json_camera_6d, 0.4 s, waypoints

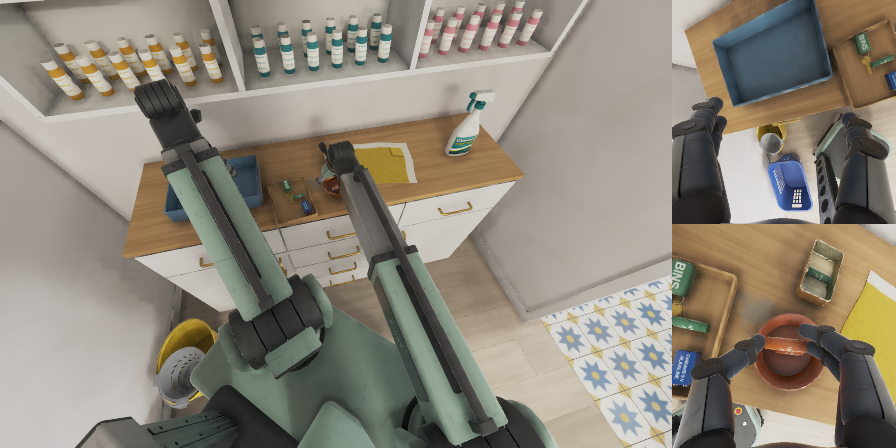R -19 -182 904, -13 1 99, 80 -59 11, 40, tips 0 -29 146, 12 24 146, -12 32 147. L -355 -155 668, -20 24 95, 97 21 16, 126, tips 0 75 145, 12 -74 147, -12 -74 147. Camera 747, 0 -54 -84
{"right": {"position": [-0.019, -0.182, 0.904], "rotation": [-0.591, -0.804, -0.066, 0.796, -0.594, 0.113], "gripper": 0.040, "thumb": [0.000, -0.029, 0.146], "index": [0.012, 0.024, 0.146], "middle": [-0.012, 0.032, 0.147]}, "left": {"position": [-0.355, -0.155, 0.668], "rotation": [0.160, -0.949, 0.271, 0.966, 0.207, 0.157], "gripper": 0.126, "thumb": [0.000, 0.075, 0.145], "index": [0.012, -0.074, 0.147], "middle": [-0.012, -0.074, 0.147]}}

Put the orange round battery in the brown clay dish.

{"right": {"position": [0.000, -0.187, 0.926], "rotation": [-0.597, -0.799, -0.075, 0.792, -0.602, 0.107], "gripper": 0.027, "thumb": [0.000, -0.026, 0.145], "index": [0.012, 0.026, 0.146], "middle": [-0.012, 0.026, 0.146]}, "left": {"position": [-0.355, -0.155, 0.668], "rotation": [0.159, -0.949, 0.271, 0.966, 0.207, 0.157], "gripper": 0.126, "thumb": [0.000, 0.075, 0.145], "index": [0.012, -0.074, 0.147], "middle": [-0.012, -0.074, 0.147]}}
